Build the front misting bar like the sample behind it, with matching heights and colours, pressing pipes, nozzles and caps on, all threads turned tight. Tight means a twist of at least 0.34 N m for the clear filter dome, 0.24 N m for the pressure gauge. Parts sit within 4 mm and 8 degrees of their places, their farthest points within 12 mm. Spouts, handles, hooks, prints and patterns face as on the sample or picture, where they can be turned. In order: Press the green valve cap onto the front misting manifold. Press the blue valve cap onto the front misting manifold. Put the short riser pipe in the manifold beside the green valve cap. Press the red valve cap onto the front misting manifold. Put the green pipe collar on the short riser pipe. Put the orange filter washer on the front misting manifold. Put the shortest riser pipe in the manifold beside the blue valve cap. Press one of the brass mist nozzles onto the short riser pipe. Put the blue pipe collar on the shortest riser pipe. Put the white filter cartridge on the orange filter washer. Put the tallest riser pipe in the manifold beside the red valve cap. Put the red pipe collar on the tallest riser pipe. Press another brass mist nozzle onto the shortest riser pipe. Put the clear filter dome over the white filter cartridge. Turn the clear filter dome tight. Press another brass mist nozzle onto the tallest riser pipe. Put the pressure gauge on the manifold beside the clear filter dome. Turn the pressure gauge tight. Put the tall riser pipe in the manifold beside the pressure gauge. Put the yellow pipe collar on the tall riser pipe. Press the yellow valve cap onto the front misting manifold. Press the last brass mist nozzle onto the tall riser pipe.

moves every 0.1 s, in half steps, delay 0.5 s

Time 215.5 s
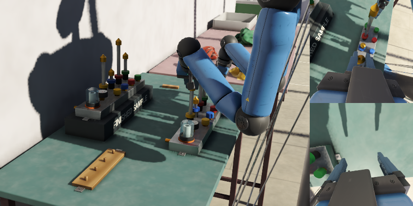C520 R578646699487599504531500595094e616607625 L540613618516576563597500476024e575607527

L500496500
L500498500500500500511
hold
hold
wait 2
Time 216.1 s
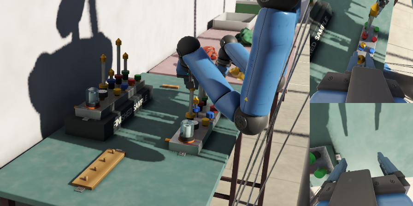C520 R578646699487599504531500595094e616607625 L540613619516577562597500476024e575607528

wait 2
L500492497
L498482493
L492472476501498501500
L482464457503498500540
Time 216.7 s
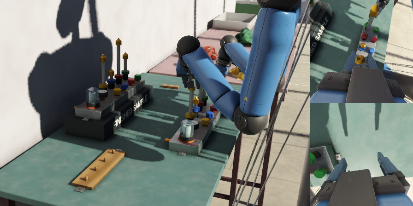C520 R578646699487599504531500595094e616607625 L540613619516577562597500476035e574607528

L467460441501496499540
L456460436500492500540
L459470447499492501540
L471484466497496500535
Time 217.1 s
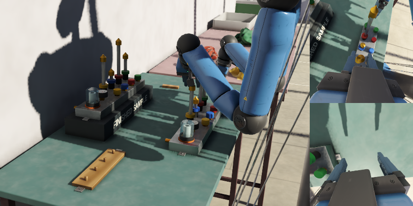C520 R578646699487599504531500595094e616607625 L540610617516577562597500476035e574607528

L486494485
hold
hold
hold
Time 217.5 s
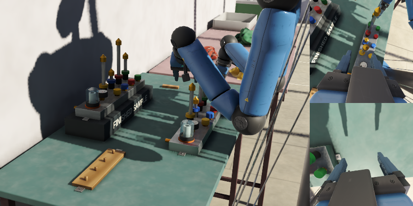C520 R578646698487599504531500595094e616607625 L532601605513576564598500480066e573607527

hold
hold
hold
hold
